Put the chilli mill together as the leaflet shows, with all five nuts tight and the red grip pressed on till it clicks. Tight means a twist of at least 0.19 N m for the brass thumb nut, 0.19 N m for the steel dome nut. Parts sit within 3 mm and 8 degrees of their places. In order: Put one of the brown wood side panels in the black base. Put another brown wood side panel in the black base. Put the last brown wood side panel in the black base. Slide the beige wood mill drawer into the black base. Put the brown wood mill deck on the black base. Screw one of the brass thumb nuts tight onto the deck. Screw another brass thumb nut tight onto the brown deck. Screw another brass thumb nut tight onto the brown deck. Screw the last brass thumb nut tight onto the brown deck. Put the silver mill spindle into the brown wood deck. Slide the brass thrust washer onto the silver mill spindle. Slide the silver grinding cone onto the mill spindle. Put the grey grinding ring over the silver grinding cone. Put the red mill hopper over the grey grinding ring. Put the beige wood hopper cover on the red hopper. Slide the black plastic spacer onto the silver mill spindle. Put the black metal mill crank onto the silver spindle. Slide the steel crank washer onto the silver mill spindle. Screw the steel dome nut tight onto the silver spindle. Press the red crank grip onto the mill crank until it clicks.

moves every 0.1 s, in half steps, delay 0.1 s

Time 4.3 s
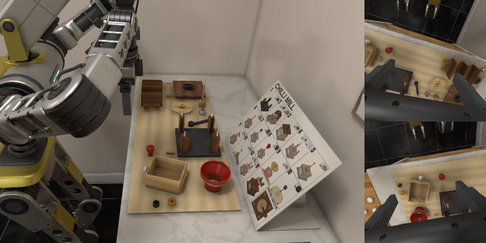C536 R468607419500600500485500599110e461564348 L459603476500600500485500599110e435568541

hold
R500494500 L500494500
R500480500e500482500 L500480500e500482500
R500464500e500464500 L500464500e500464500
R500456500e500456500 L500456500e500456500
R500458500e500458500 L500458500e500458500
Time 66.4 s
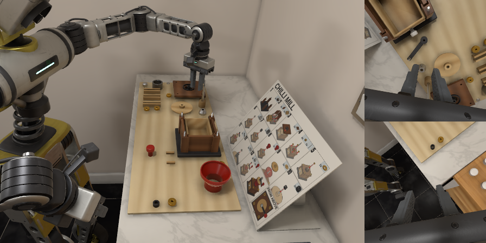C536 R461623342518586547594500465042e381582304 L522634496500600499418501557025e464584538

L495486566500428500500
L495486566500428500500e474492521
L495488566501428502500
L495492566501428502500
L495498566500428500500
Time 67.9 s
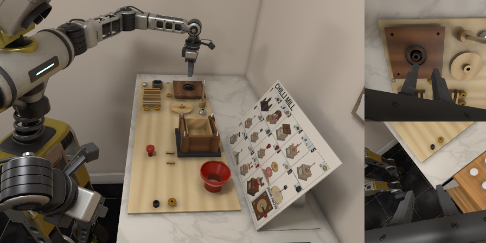C536 R461623342518586547594500465042e381582304 L518648550500600500489500401025e446588551

L498534525502472499500
L500522513500486500500
hold
L500502500
hold
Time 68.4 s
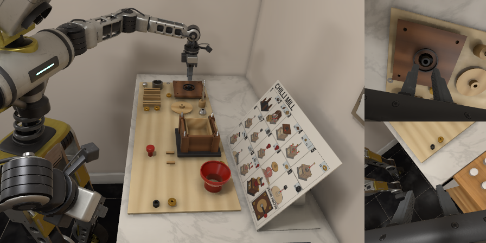C536 R462623342518587547594500465042e381582304 L518655555500600500508500400025e447589551

hold
L500508500
L502516499500498500500
L502530499e505498497
L500542500
L500542500
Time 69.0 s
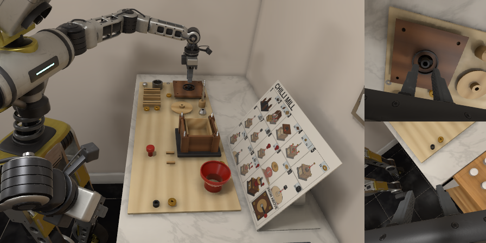C536 R462623342518586547594500465042e381582304 L518659555500600500509500400025e448589550

L500538500499500498500
L500524500
L500512500
hold
L500502500
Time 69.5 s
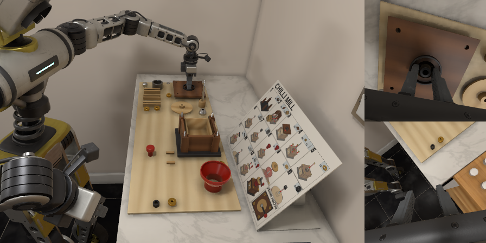C536 R461623342518587547594500465042e381582304 L518667555500600500509500400025e449591550

hold
hold
L500500500500500500475
hold
hold
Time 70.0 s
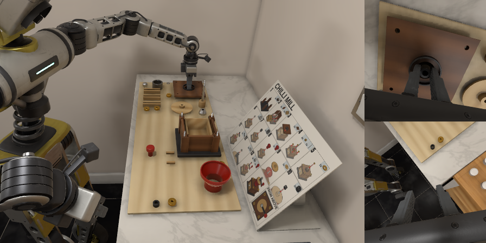C536 R461623342518586547594500465042e381582304 L518667555501600500509499400019e449591549

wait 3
L500492500
L500480500
L501456497
L500430496500502500500
L501404493500504500500
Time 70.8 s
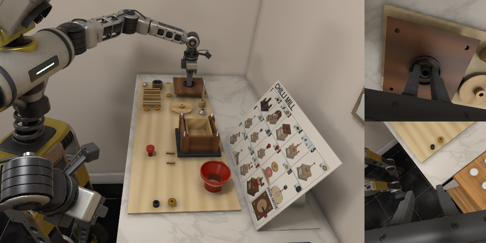C536 R462623342518587547594500465042e381582304 L518660555501600500508500400019e448590550

L503388488500506500500
L504386476500510500500
L507394464501516502500
L512420440501526502500
L518446415500536500500
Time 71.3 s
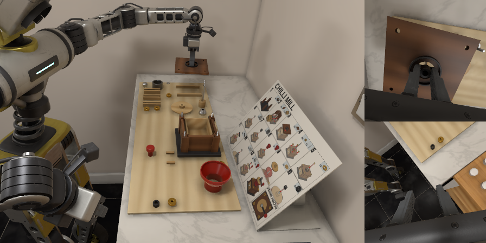C536 R461623342518587547594500465042e381582304 L519634550501600500500500400019e447586551

L523472392500546500500e536486477
L525490378500554500500e544486471
L524500372500556500500e549488464
L524500372498556501500e554486455
L526500371498556501500
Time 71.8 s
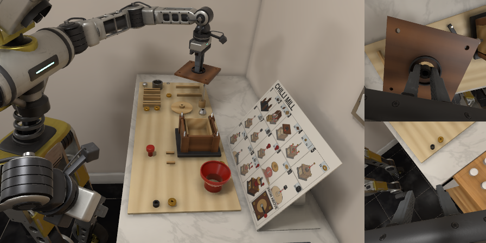C536 R462623342518587547594500465042e381581304 L525627520500600500457500410019e457582544

L526500371499556498500
L524506372499556498500
L525510374498556501500
L525516374498556501500
L524522376500554500500
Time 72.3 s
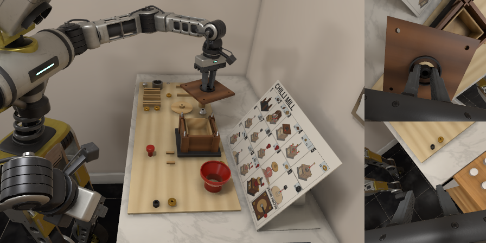C536 R462623342518587547594500465042e381582304 L532629481500600499413499450019e473580526

L522526386499550498500
L520530400499544498500
L515530427499534498500
L509530452500522500500
L505522478500510500500
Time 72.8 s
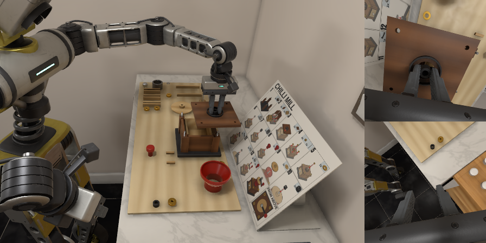C536 R462623342518587547594500465042e381582304 L537637455500600499401500489019e483583504

L501516493
L500506500
hold
L501498502
hold
L498498501
L492498502
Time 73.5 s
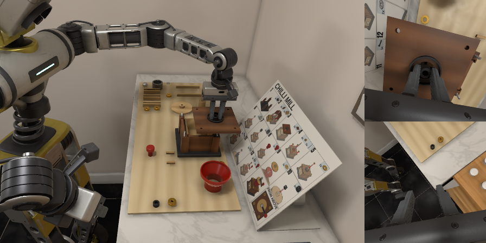C536 R462623342518587547594500465042e381582304 L538640453500600499400500491019e484585501

L485498505
L471500509
L460502510
L457502511
L457502511
